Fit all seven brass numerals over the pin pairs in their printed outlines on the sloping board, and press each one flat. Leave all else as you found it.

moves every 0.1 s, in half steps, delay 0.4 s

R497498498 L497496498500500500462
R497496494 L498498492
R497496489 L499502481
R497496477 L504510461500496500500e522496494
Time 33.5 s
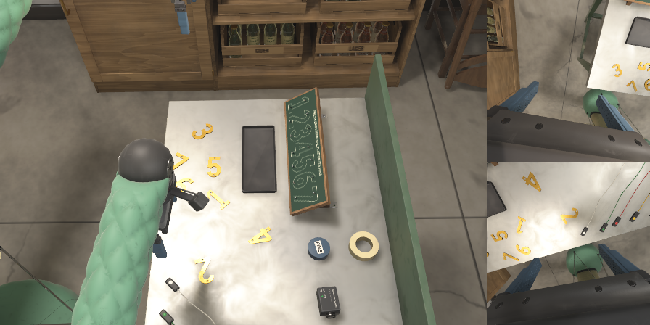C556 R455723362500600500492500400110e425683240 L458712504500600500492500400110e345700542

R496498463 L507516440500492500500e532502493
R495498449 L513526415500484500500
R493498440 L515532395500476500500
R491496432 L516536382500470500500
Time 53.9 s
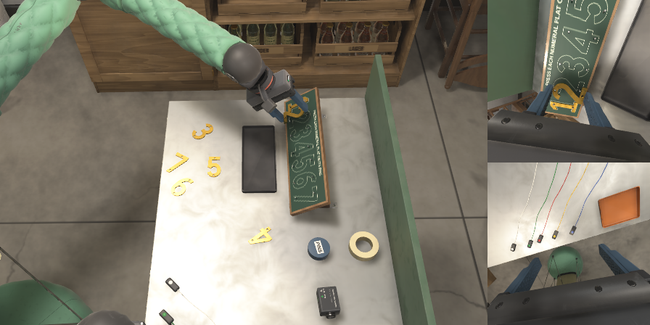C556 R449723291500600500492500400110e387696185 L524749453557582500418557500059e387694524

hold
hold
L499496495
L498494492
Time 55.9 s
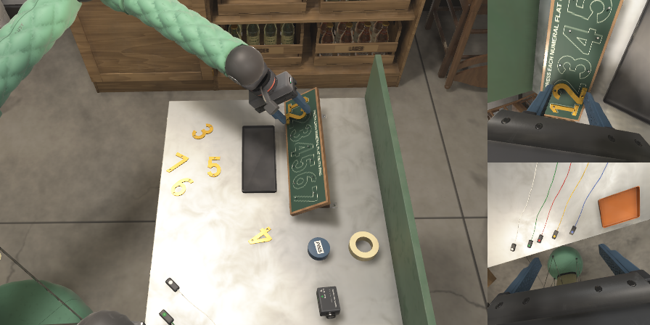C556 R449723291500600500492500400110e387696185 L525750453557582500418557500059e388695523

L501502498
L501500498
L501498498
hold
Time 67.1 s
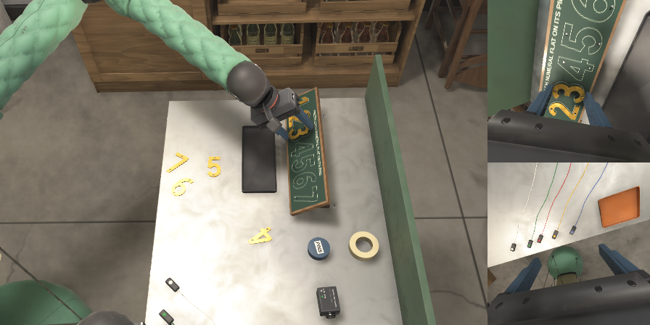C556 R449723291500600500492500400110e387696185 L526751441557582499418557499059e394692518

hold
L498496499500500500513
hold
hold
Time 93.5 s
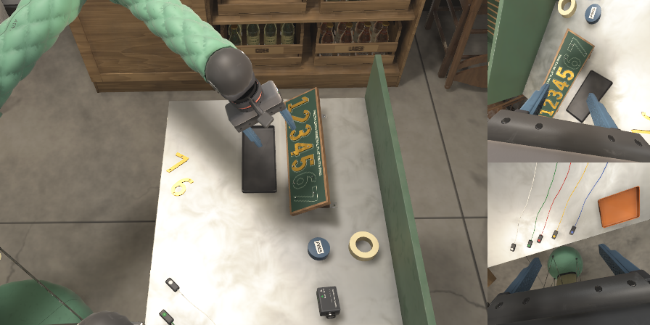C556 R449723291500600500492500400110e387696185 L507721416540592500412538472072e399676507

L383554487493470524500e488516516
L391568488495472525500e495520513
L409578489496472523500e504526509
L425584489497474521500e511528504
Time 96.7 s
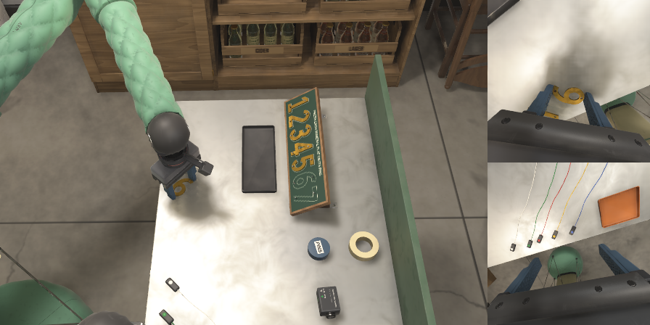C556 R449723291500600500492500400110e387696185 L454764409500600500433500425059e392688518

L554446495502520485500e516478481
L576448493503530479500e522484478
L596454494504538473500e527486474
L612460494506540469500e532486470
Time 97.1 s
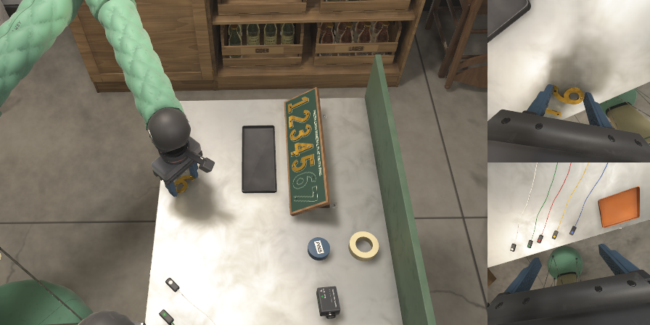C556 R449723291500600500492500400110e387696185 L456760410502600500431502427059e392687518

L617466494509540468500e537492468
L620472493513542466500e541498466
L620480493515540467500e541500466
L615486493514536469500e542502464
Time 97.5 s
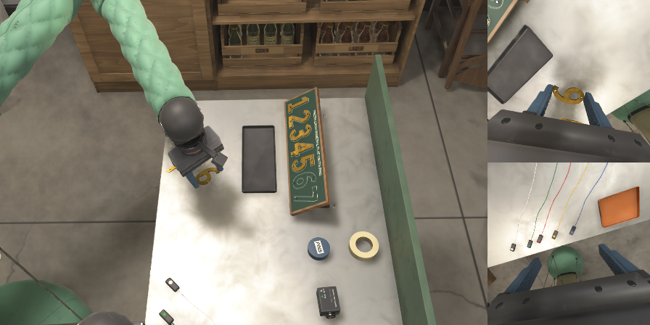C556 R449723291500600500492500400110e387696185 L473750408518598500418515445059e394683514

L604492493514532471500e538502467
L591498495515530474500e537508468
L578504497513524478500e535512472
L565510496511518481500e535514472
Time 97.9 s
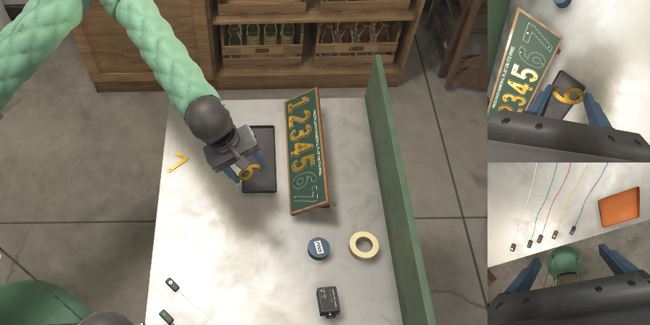C556 R449723291500600500492500400110e387696185 L499745407539592501412538473059e401681508

L548514498507512488500e530514476
L533516499504506493500e526514478
L519514499
L509510501
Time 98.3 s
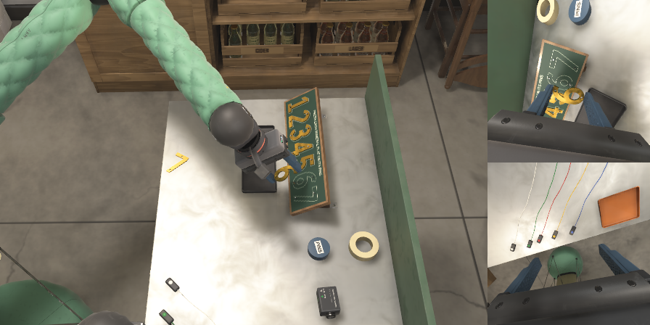C556 R449723291500600500492500400110e387696185 L518746406554584500416554494059e407681503

hold
L500498500
hold
hold
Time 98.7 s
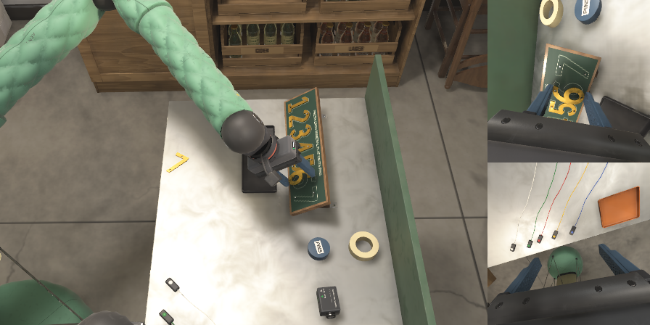C556 R449723291500600500492500400110e387696185 L524750406557582500418557499059e410683500

hold
hold
hold
L500500500
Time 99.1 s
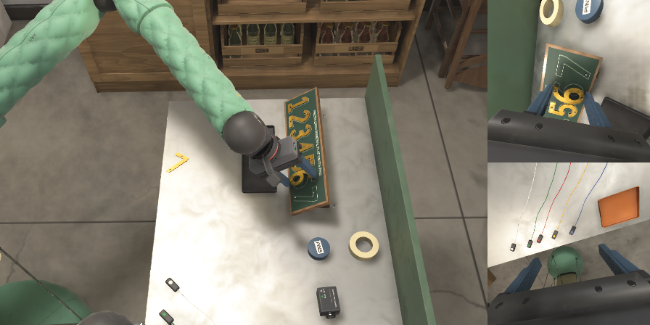C556 R449723291500600500492500400110e387696185 L525750406557582500418557499059e411684500

L501502498
L501502498
L500500500
hold
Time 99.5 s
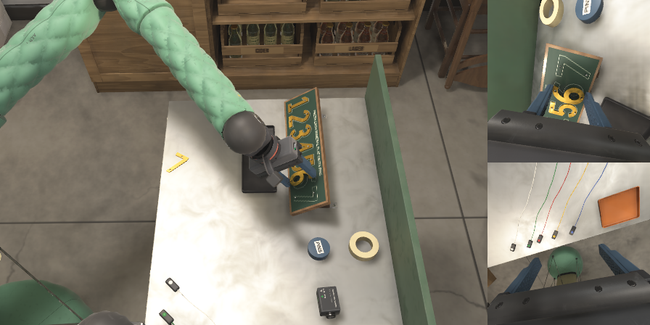C556 R449723291500600500492500400110e387696185 L525750406557582500418557499059e411684500

L500500500
hold
hold
L500500500
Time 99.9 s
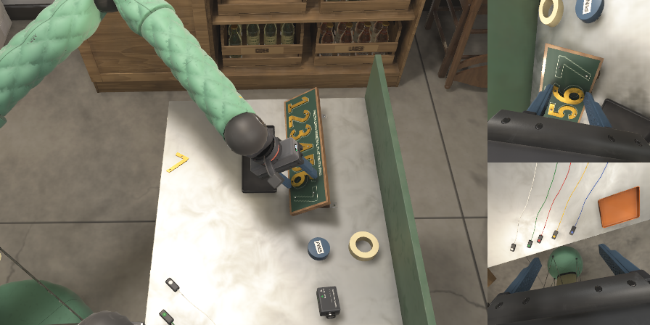C556 R449723291500600500492500400110e387696185 L526751406557582500418557499059e411684500

hold
L500500500
hold
hold
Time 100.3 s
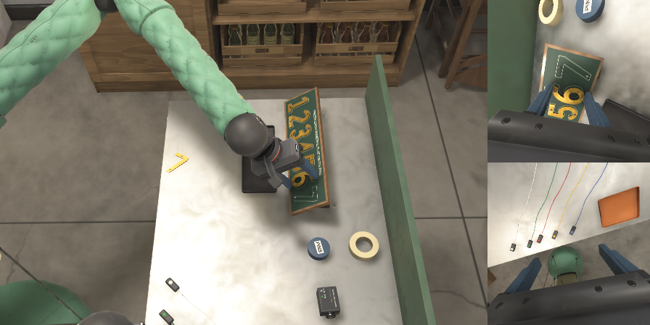C556 R449723291500600500492500400110e387696185 L526751406557582500418557499059e411684500

hold
L498498499500500500513
hold
hold
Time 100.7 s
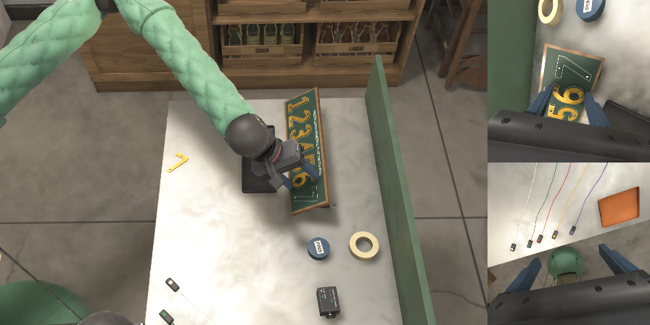C556 R449723291500600500492500400110e387696185 L526752406557582500418557499059e412685499

L497496501
L496494500
L493490500
L495484501
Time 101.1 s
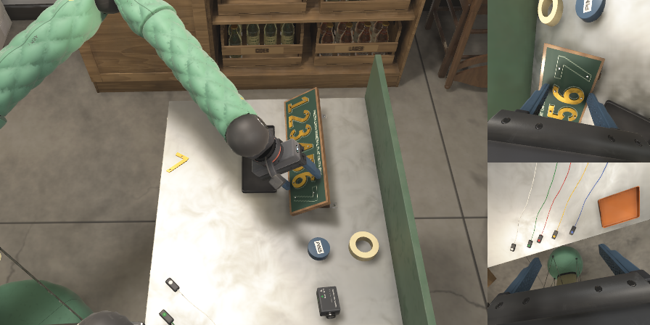C556 R449723291500600500492500400110e387696185 L526752406557582500418557499072e412685499

L502480501
L513476501
L529470503e518492478
L535472504
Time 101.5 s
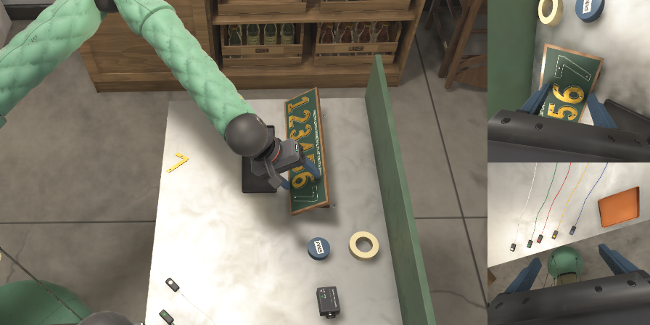C556 R449723291500600500492500400110e387696185 L526751406557582500418557499072e412684500

L533478503
L524490502
L512498503
L506506501
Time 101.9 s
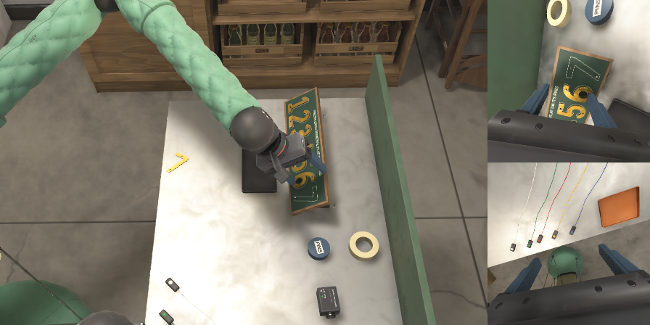C556 R449723291500600500492500400110e387696185 L530747406557582500418557499072e412683498

L504506500
L503504499
L502504501
hold
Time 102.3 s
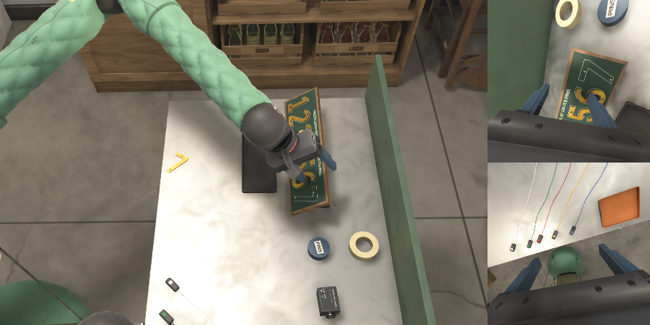C556 R449723291500600500492500400110e387696185 L535745407557582500418557499072e414683496

hold
L497494501
L491482499
L481456501497498501500e495484497
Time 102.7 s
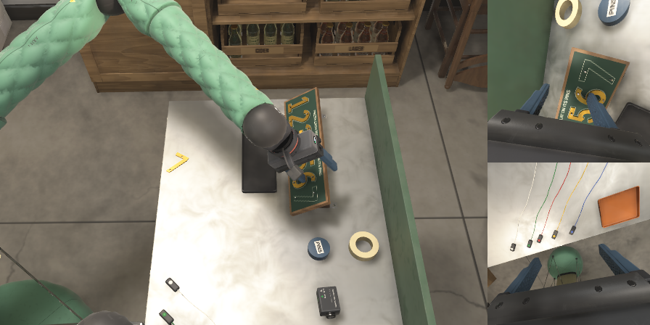C556 R449723291500600500492500400110e387696185 L535746407557582500418557499072e415683496

L470434503495492504500
L449416507489484510500
L430416513486478515500
L408422518484472519500e466476522
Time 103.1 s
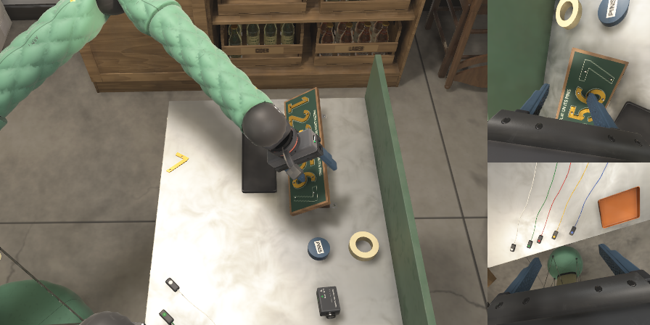C556 R449723291499600500492500400110e387696185 L534744407557582500418557499072e414683496

L391438524483468520500e458478529
L377458528484466523500e452488539
L373478528484468523500e453500542
L369494530486466524500e451508543
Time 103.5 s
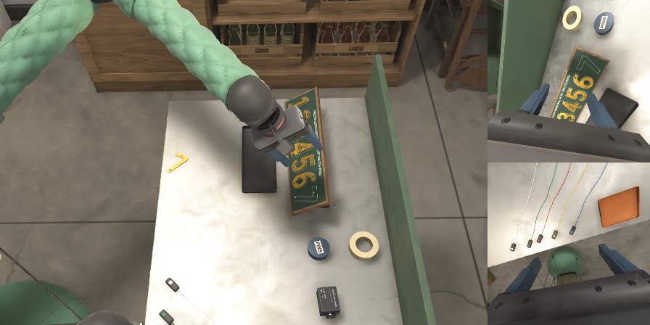C556 R449723291500600500492500400110e387696185 L523728409550587500415550484072e408677499

L368508532489466523500e451516543
L373524530490466524500e454522543
L376536530490464524500e457528542
L379550529491462523500e460536541
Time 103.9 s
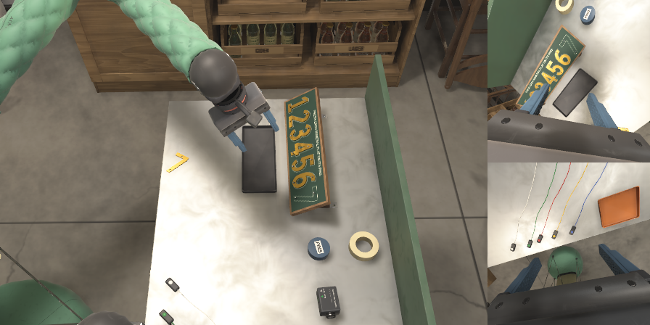C556 R449723291500600500492500400110e387696185 L498721414536593500415533459072e396674509

L387562527494464522500e464540537
L398576524496466523500e469540533
L414584520496468523500e479538525
L436582514498472520500
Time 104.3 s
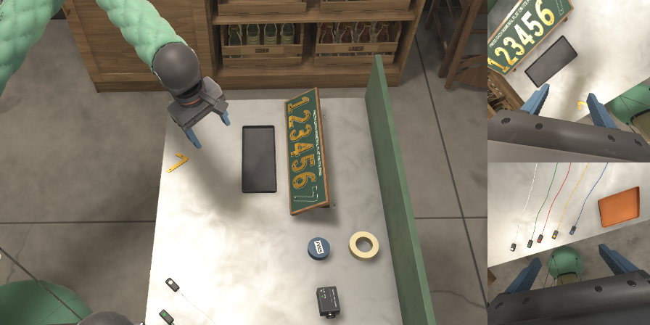C556 R449723291500600500492500400110e387696185 L472726421521598500425516436072e384678520

L456578509498476515500
L472568504499484509500
L483554502501492505500
L491536499501496503500
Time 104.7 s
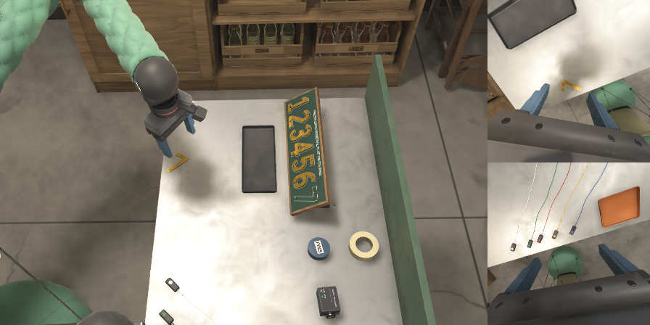C556 R449723291500600500492500400110e387696185 L453743426507600500441504419072e375687528

L497522498
L498510499e510498494
Le508492493
hold
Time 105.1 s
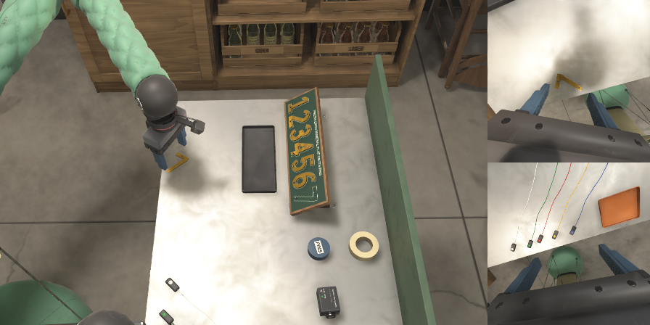C556 R449723291500600500492500400110e387696185 L448756427500600500449501414072e374693530

hold
hold
hold
L498506499
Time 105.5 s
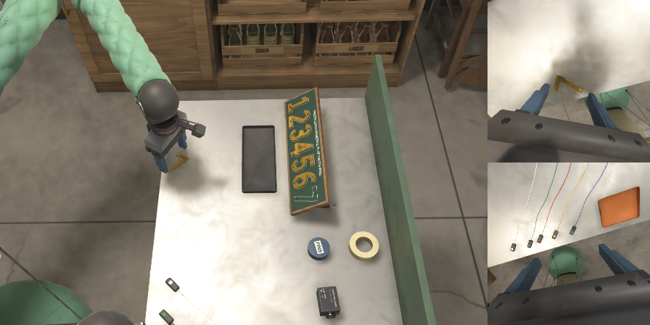C556 R449723291500600500492500400110e387696185 L448759427500600500450500414072e375693530

L498516496
L498520496
L498518499
L498514499
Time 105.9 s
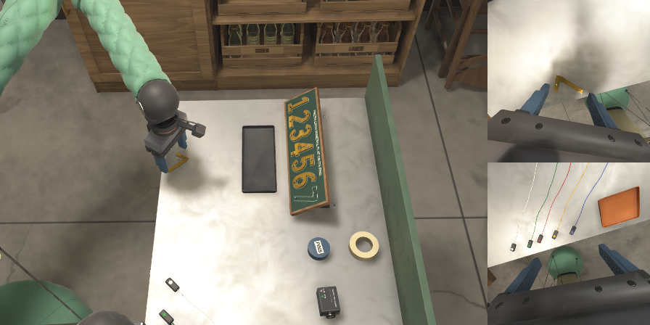C556 R449723291500600500492500400110e387696185 L448759427500600500450500414072e375693530

L498510499
hold
hold
L498500499500500500473
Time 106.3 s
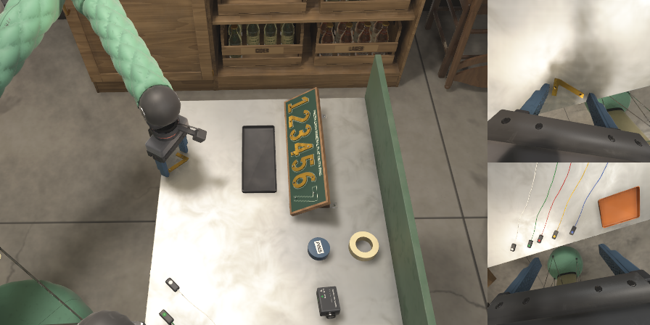C556 R449723291500600500492500400110e387696185 L448764427500600500450500414072e375695530

hold
hold
hold
hold
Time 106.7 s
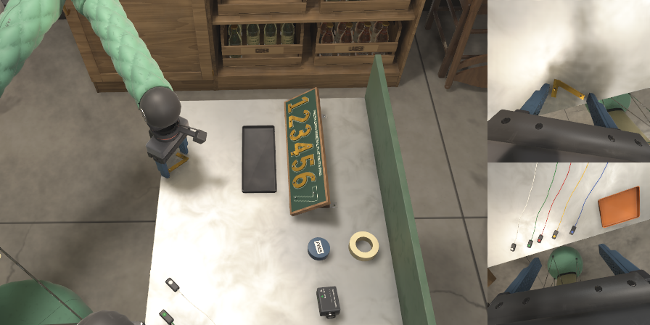C556 R449723291500600500492500400110e387696185 L448764427500600500450500414072e376695530

hold
L498490496
L502476497
L518458489500508496500
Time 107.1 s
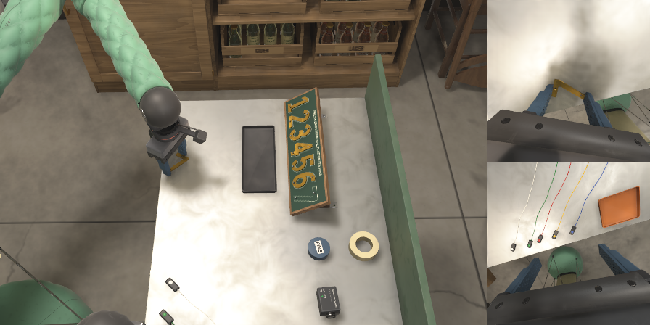C556 R449723291500600500492500400110e387696185 L448764427500600500450500414059e376695530

L539448481501516491500e530468476
L565446468503528483500e544456463
L587450458504538477500e556458456
L604456452506546474500e565464448
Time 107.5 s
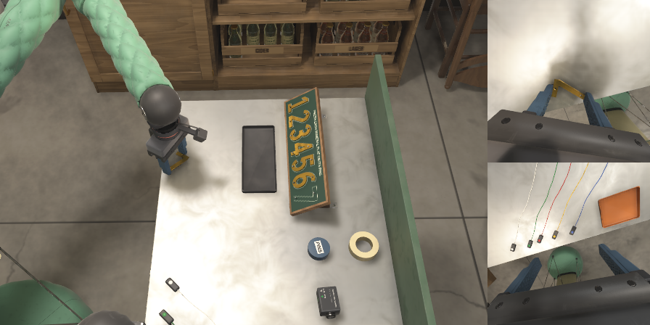C556 R449723291500600500492500400110e387696185 L449762427500600500449500414059e376695530

L616462447508548470500e570468444
L622468446512550468500e572472440
L625474445515550467500e570474439
L621480448516548468500e570482436
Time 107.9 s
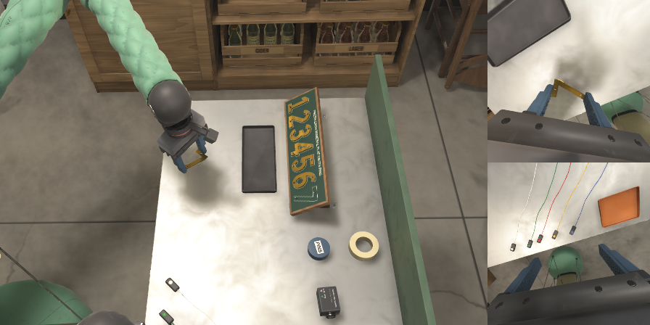C556 R449723291500600500492500400110e387696185 L464752420513599500432509427059e383687524

L621484448518546469500e570488436
L614490451519544472500e567494437
L604496457518538473500e560500440
L586504467516530477500e551506449
